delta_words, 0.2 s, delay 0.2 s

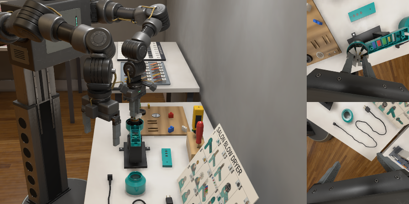R -145 550 922, 0 100 0, 80 0 -60, 110. L -65 703 1381, 0 100 0, -52 0 -85, 27. Base. Camera 900, 1 43 90, 100 -2 0

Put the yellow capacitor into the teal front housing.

R right 0 L right 2 up 25 away 15 ccw 1 B500500500
